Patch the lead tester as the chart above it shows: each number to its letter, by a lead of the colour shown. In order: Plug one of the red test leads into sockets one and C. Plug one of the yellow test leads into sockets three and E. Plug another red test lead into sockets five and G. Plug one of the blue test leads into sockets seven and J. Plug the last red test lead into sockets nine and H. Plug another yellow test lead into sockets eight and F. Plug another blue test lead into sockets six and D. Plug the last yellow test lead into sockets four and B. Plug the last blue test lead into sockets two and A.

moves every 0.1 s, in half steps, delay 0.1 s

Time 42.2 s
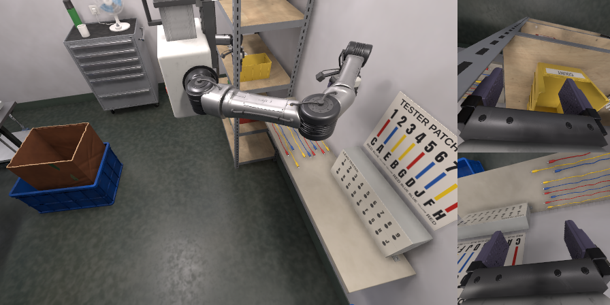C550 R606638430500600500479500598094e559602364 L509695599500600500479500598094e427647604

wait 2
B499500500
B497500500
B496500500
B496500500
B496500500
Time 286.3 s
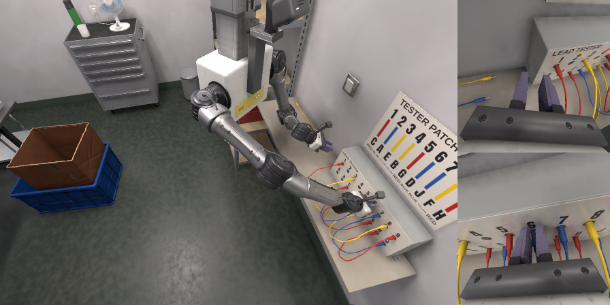C550 R645717353586548518521499402011e536655356 L622710427587547483482499402021e584724508

R505496506
hold
hold
hold
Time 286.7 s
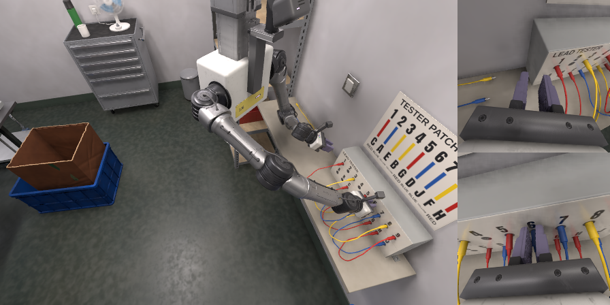C550 R645717353586547518521499402011e535655356 L622710427587547484482499402021e584724508

R502500502500500500500
hold
hold
hold
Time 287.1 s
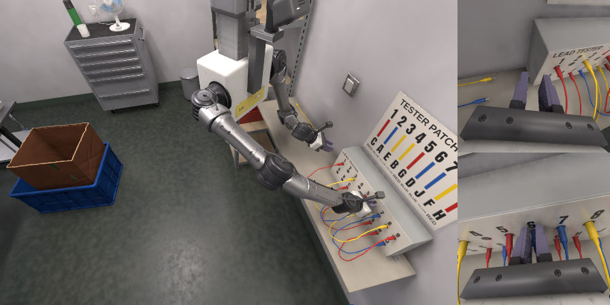C550 R645717353586547518520499402011e535655355 L623709427587547484482499402021e584724508

R500500500
hold
hold
hold
R500500500500500500510
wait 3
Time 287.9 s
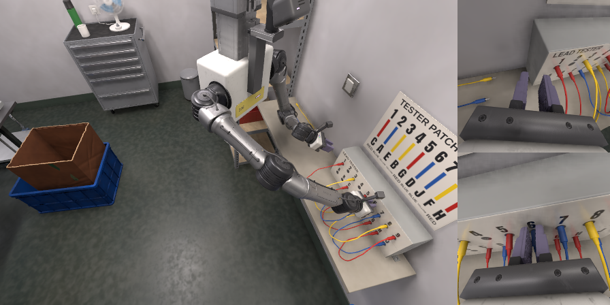C550 R645717353586547518521499402011e535656355 L623709427587547484482499402021e584724508

hold
hold
R498496500
R488486499502498500500 L498500498
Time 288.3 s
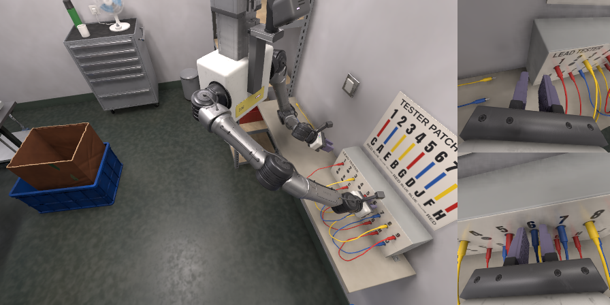C550 R645717353586547518521499402021e535656355 L623709427587547484482499402021e584724508

R473478497502500500500 L495500494
R447470492500506502500 L493500491
R422470487500514504500 L491500491
R402486485499528508500 L491500489
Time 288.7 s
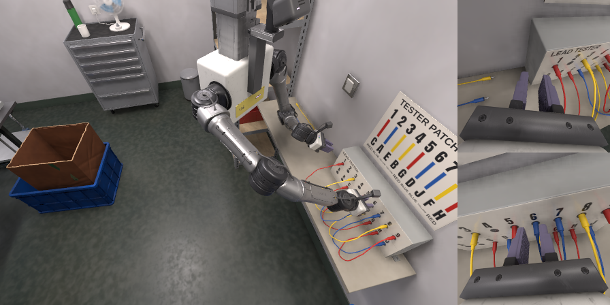C550 R637712352587548515517500402021e528651348 L622709426587547484482499402021e583725507

R390504489499542512500 L491500489
R384510485501552512500 L491500491
R379510482501558512500 L491500491
R377506484501562508500 L491500489
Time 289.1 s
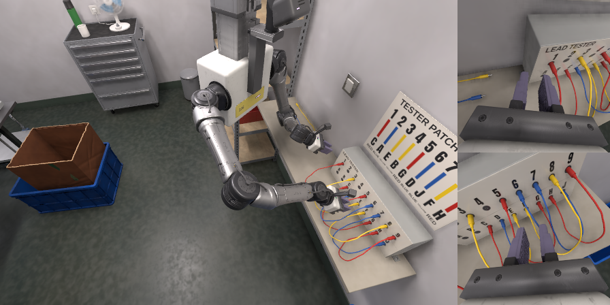C550 R613712349583555487484500401021e505653336 L620709424587547483482499402021e582725505

R378500492500564500500 L491500489
R380496504499564494500 L491500491502502500500
R381492516495562493500 L491500491
R391492531491556491500 L491500491
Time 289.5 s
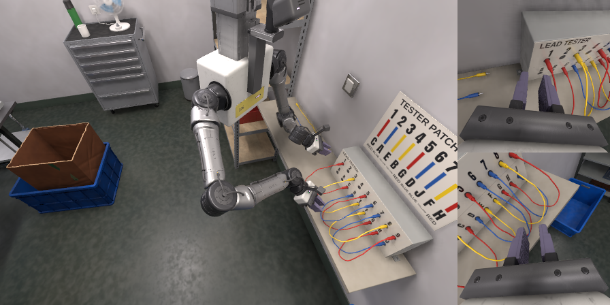C550 R586711348568554451441501419021e487661333 L618710422587547483481500402021e581725502

R404492541491548491500 L493500491
R430496538493534493500 L495500494
R457500529496520496500 L498500496
R480502516
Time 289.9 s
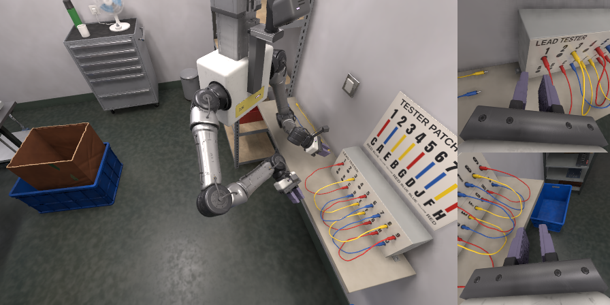C550 R567709356553548430420501440021e483669335 L616710420587547483481500402021e580725501

hold
hold
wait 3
R502502500
hold
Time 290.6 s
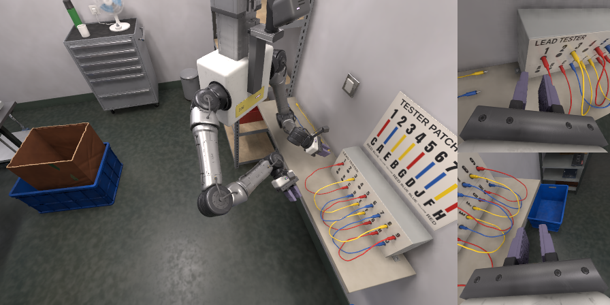C550 R566710357551547428419500442021e483671336 L616710420587547483481500402021e580725500

hold
hold
B500500503
B499498512
B498497524
